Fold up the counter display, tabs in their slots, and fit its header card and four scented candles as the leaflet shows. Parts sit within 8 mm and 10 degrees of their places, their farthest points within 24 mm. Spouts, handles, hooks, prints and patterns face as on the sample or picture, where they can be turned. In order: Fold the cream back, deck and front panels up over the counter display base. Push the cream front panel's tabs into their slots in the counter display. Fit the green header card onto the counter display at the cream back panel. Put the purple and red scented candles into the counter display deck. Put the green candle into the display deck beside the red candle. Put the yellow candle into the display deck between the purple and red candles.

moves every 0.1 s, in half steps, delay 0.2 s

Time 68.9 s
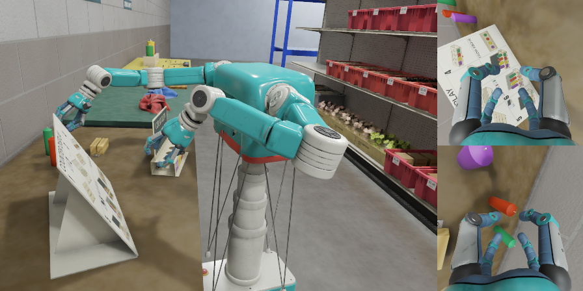C520 R364591536447578466415456530044t500471623i529500623m500529623r471500623e431557615 L462581456439577519572545552047t500530623i531500623m500470623r470500623e554556408

R475524480
R470534473
R470536475499500502500
R481538484
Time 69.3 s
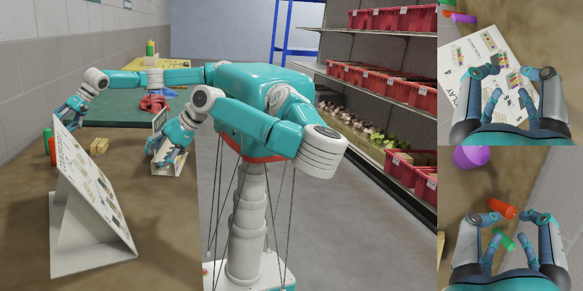C520 R361594533448578466415456529044t500471623i529500623m500529623r471500623e431558610 L462581456439577519572545552047t500530623i531500623m500470623r470500623e554556408

R491540492
R497538498
R500532500
R503516499
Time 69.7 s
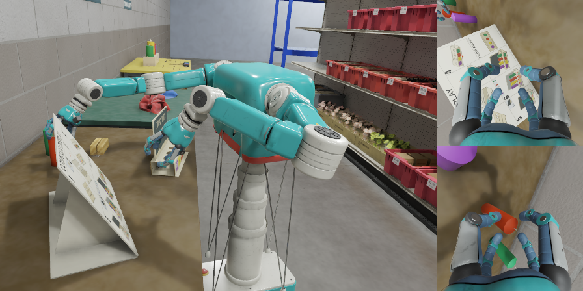C520 R357603529447578466415456530044t500471623i529500623m500529623r471500623e433561602 L462581456439577519572545552047t500530623i531500623m500470623r470500623e554556408

R502502501
hold
hold
hold
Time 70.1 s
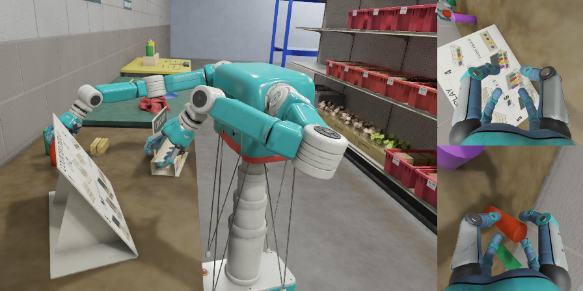C520 R356608529447578466416455530044t500471623i529500623m500529623r471500623e434564601 L462581456439577519572545552047t500530623i531500623m500470623r470500623e554556408

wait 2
R503496502
hold
R502496501
hold
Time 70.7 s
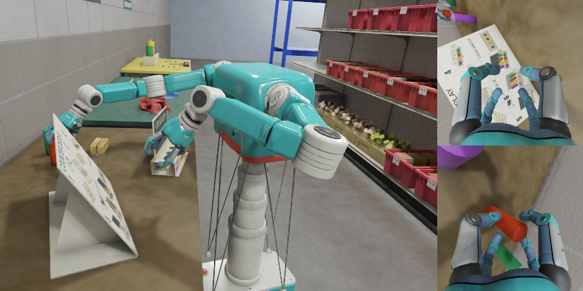C520 R357607529447578466416455530044t500471623i529500623m500529623r471500623e434564601 L462581456439577519572545552047t500530623i531500623m500470623r470500623e554556408

hold
Rt500504500i495500500m500494500r505500500
hold
Rt500504500r505500500
Rt500504501i495500500m500494500r505500500
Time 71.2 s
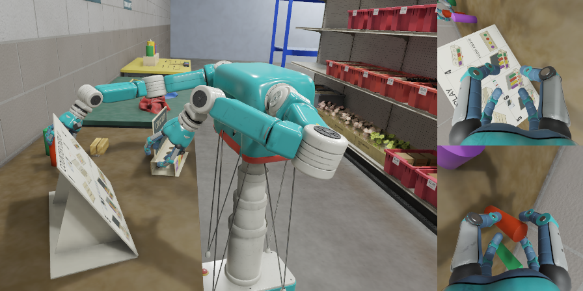C520 R357607529447578466416455530040t500473623i527500623m500527623r473500623e434564601 L462581456439577519572545552047t500530623i531500623m500470623r470500623e554556408

Rt500504500i501500500m500499499r505500500
Rt500505500i501500500m500500499
Rt500505498i491500497m500490496r508500497
Rt500509496i482500493m500482493r514500494
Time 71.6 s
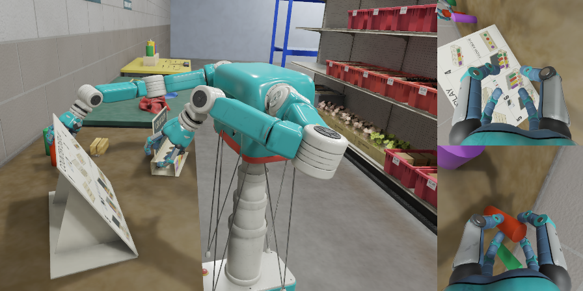C520 R357607529447578466416455530034t500477623i526500624m500525624r477500624e434564601 L462581456439577519572545552047t500530623i531500623m500470623r470500623e554556408

Rt500509495i481500492m500479491r516500492
Rt500509495i484500493m500482492
hold
Ri485500494
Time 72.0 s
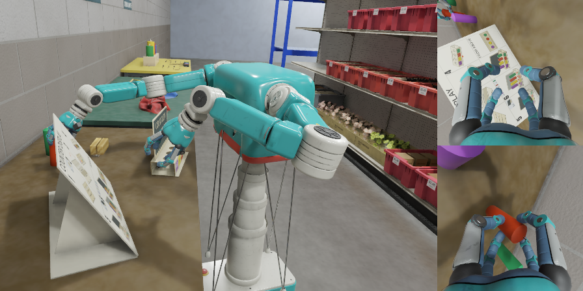C520 R357607529447578466416455530030t500479622i523500623m500523623r479500623e434564601 L462581456439577519572545552047t500530623i531500623m500470623r470500623e554556408

hold
R504484500e497486505 L493498508
R506460501 L478500524500502500500
R512442512500498500500t500509496i484500493m500482492r516501492 L461502542
R529442526500496500500i485500494m500483493r515501493 L450504552500502500500
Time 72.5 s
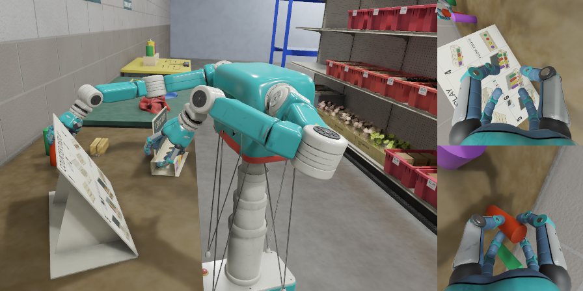C520 R357607529447578466415456530030t500479622i523500623m500523623r479500623e434563602 L461581457439577519573545552047t500530623i531500623m500470623r470500623e553557408

R547450546500492500500t500510496i483501493m500480492r517501492 L440504562500504500500
R561460562501490498500t500511495i481501491m499478490r519501490 L436504569499506502500
R570466570501488498500t500513494i478501490m499476488r521501488 L432504571
R575468573501488498500i478501490m499477488 L432506571500504500500
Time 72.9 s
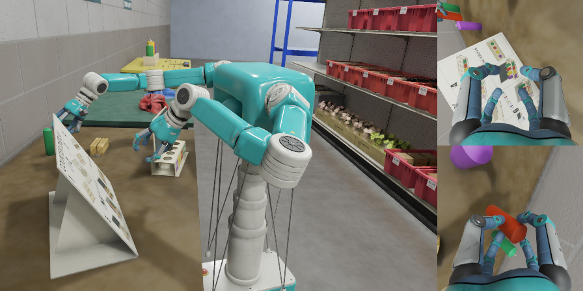C520 R363596535448578464415455527030t500479622i523500623m500522623r479500623e431559614 L450583467439577520574545550047t500530623i531500623m500470623r470500623e534564411

R574468572501488498500i479501490m499477488r521501489e514484597 L432506571500506500500
R574468572502486497500i479501490m499477488r521501489e521478594 L432504571499506502500
R575468570502486497500i479501490m499477488r521501489e527480591 L433504570499506502500
R575468573501488498500e535480590 L432504571
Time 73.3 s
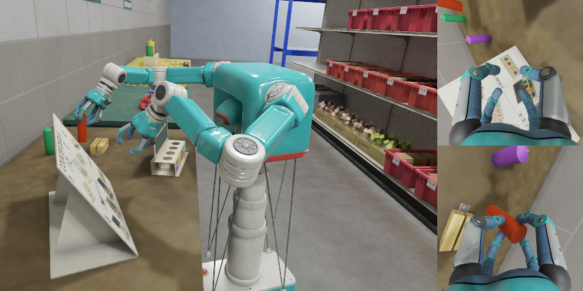C520 R378589550452578461412456519029t500479622i523500622m500522623r480500622e433557637 L435584483440577522576545547047t500530623i531500623m500470623r470500623e513569421

R574468572501490498500e540476589 L430504568
R574468572501490498500e544472582 L425504563
R574468572501488498500e553466583 L422506553500502500500
R572466571501486498500 L416506543
